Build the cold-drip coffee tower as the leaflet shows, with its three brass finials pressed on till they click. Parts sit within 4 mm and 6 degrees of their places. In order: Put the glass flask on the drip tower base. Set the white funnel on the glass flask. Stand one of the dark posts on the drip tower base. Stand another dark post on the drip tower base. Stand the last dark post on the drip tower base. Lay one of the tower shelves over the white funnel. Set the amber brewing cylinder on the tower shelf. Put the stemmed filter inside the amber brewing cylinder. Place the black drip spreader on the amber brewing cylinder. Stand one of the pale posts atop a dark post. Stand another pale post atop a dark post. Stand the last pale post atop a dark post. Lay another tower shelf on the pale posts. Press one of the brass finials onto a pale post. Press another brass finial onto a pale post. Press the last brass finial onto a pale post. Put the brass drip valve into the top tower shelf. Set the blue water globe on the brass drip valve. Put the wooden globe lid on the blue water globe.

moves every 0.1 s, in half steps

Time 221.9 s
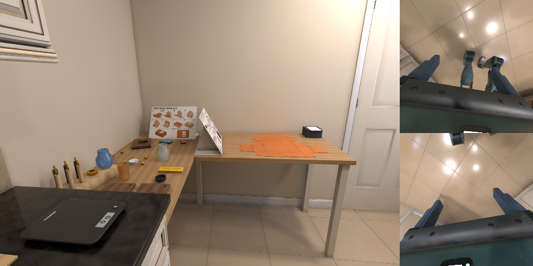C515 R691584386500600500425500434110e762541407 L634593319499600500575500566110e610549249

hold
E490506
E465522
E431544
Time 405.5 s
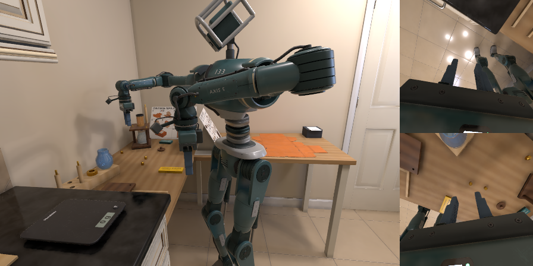C515 R397569537501600500446500584037e449508591 L490570390500600500489500599037e557502358

B500501500
B502506502
B505515505
R500498498 B508523508
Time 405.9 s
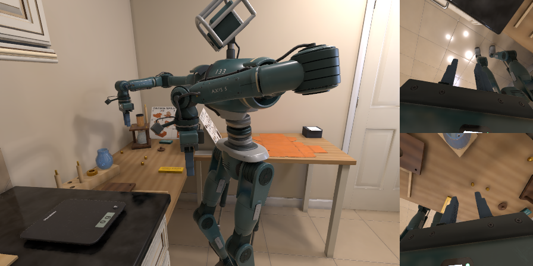C515 R397569532501600500446501584037e449508587 L492569387500600500488500599037e558502356

B510529510
B511531511
B510531511
B509527509
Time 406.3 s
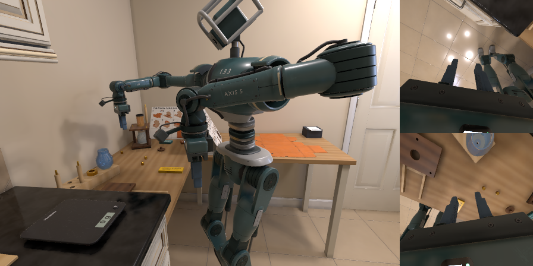C515 R398569514501600500443500582037e448508572 L497570371500600500485500599037e564502343

B507521507
B504512504
B503505504
B507507509
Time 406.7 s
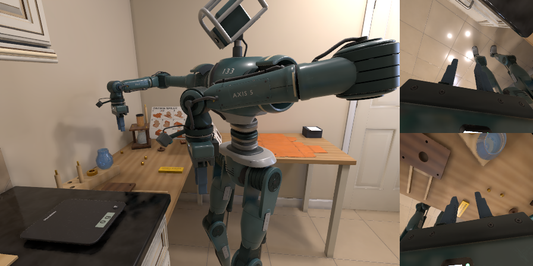C515 R398568506501600500442500581037e447508563 L499569366500600500484500599037e567502337

B515515518
B523524527
B526528532
B525527531
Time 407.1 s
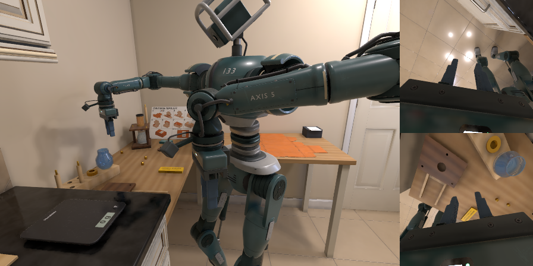C515 R393569481501600500435500576037e438508545 L505570349500600500476500597037e573502328

B520521525
B512512514
hold
hold
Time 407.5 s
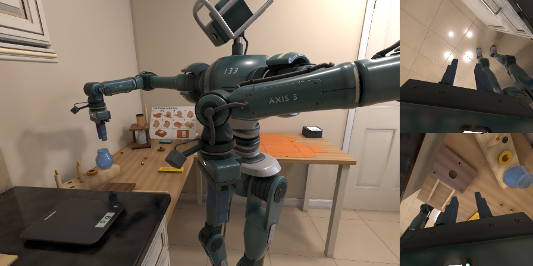C515 R391569470501600501433500574037e433508532 L507570341500600500473500596037e578502321

hold
hold
hold
hold
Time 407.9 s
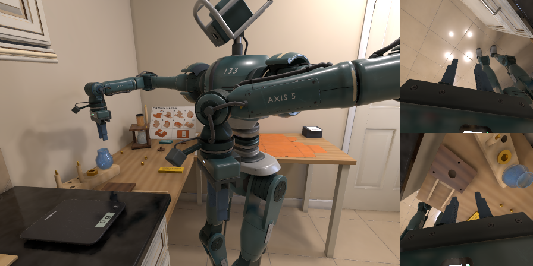C515 R391569471501600500433500574037e433508533 L507570342500600500473500596037e578502322

hold
R487504494497508504500
R470508487495516507500
R453512480492524511500
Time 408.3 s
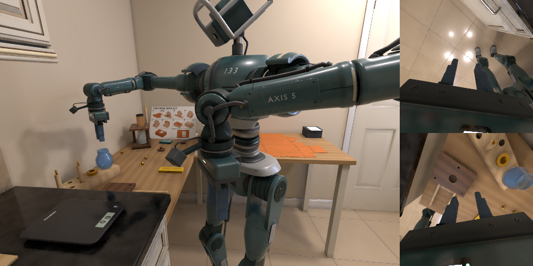C515 R387570469497600498439500579037e432508531 L507570342500600500473500596037e578502321

R441514475490528512500
R436514472489532514500
R434514472491534517500
R434516472493534519500
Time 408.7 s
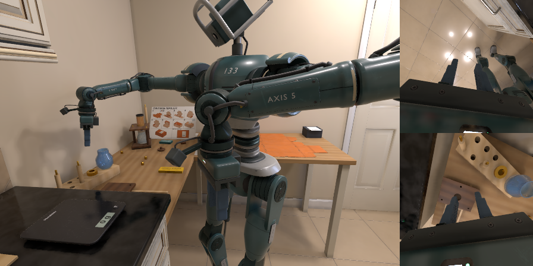C515 R374573463486599493459500591037e429509526 L507570342500600500473500596037e578502321

R432516474493534519500
R432516474493534519500
R433514476495534519500
R435516476497534520500
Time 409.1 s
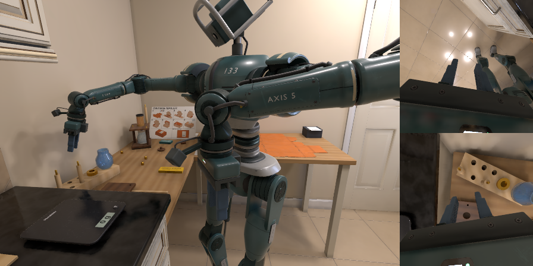C515 R360576458471596495482500598037e425511518 L507570342500600500473500596037e578502321

R435520476499534520500e481504446
R435524478499534520500
R439526479499532520500
R448532485501530516500
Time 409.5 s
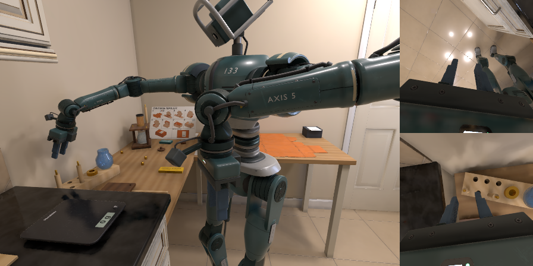C515 R347581454458591502505500600037e422513506 L507570342500600500473500596037e578502321

R458534486502524514500
R471538491501514508500
R485536495
R492522499
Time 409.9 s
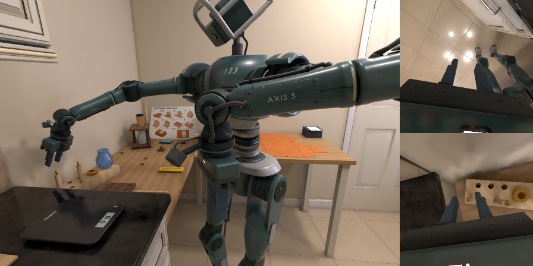C515 R341589452454588507514500599037e421517497 L507570342500600500473500596037e578502321

hold
hold
hold
R500520502
R500542502502500500500
